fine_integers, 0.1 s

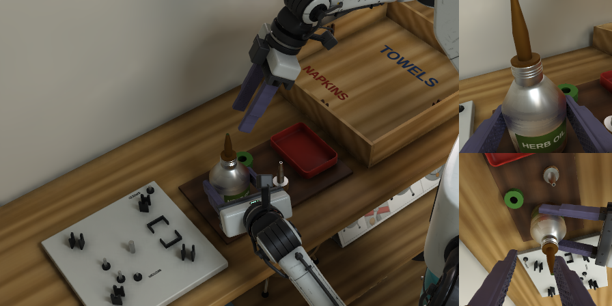R 548 -87 1025, 32 31 -89, -61 79 5, 53. L 559 -42 877, 71 -60 -37, -65 -76 0, 79. Base. Camera 48 831 2013, 35 -60 -72, -88 -47 -3
54789,-8677,102468,-8648,25673,2751,5276,55928,-4196,87683,21844,-7994,14761,7894,0,0,0

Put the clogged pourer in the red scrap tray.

54257,-6290,102191,-11390,23952,3043,5276,55926,-4197,87710,21852,-7983,14755,6919,0,-6,0
